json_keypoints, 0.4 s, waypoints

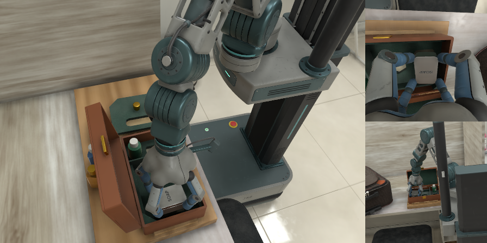R 432 397 85, 5 19 -98, 67 72 17, 74, tips 0 -46 157, 46 0 157, 0 47 157, -47 0 157. Base. Camera 503 662 698, -21 -59 -78, -96 27 5
{"arm": {"points": [425.1, 374.3, 203.2, 400.3, 362.5, 77.3, 463.1, 430.6, 93.7], "thumb": [0.0, -46.4, 157.1], "index": [46.1, 0.0, 157.3], "middle": [0.0, 46.6, 157.5], "ring": [-46.7, 0.0, 157.5]}, "base": [0.0, 0.0, 0.000]}

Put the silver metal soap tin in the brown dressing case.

{"arm": {"points": [423.6, 371.8, 196.2, 404.8, 365.7, 71.4, 458.1, 422.5, 85.8], "thumb": [0.0, -39.3, 155.7], "index": [34.6, 0.0, 154.7], "middle": [0.0, 34.6, 154.7], "ring": [-34.6, 0.0, 154.8]}, "base": [0.1, 0.0, 0.000]}
